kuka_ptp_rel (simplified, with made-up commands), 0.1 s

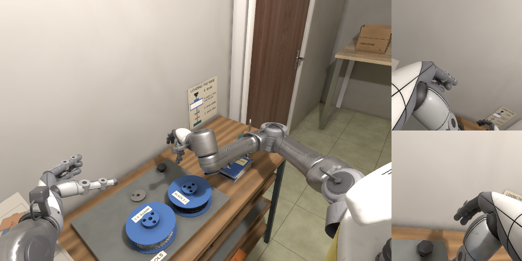R joints 52 64 -46 125 21 -105 103, 670 -342 1015, 43 -8 -90, 63 -68 37, 79, tips 11 4 134, 25 99 136, 7 98 135, -11 43 72. L joints 65 50 -26 92 -83 49 -114, 645 35 1234, -13 -96 -26, -99 13 0, 104, tips 9 10 133, 25 -112 135, 7 -113 135, -11 -113 131. Torso joints 621. Base. Camera 244 308 1599, 38 -75 -54, -90 -42 -4

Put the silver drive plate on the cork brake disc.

R: PTP_REL {A1 2.75, A2 -3.45, A3 -0.76, A4 -3.04, A5 2.71, A6 -1.74, A7 -1.29}
R: GRIP(80.0)
L: PTP_REL {A1 -0.13, A2 -0.01, A3 0.01, A4 0.03, A5 0.00, A6 -0.06, A7 -0.08}
SET_torso({t1 0.9})
